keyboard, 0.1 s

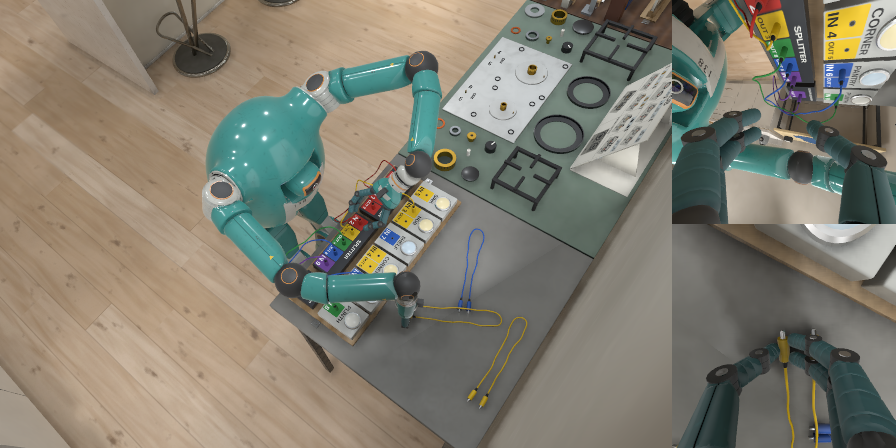R 15 1471 481, 0 100 -1, 19 1 98, 8, tips 0 -13 145, 12 12 147, -12 12 147. L -100 1277 713, -72 64 -27, 51 20 -84, 50, tips 0 34 145, 12 -33 146, -12 -33 146. Base. Camera 1475, -12 87 48, 99 13 0

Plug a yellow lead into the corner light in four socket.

R> a1 r12 i1 e2 l1 x8 thumb 0 3 -2 index 0 -3 -2 middle 0 -3 -2 L> z19 thumb 0 1 0 index 0 -1 0 middle 0 -1 0
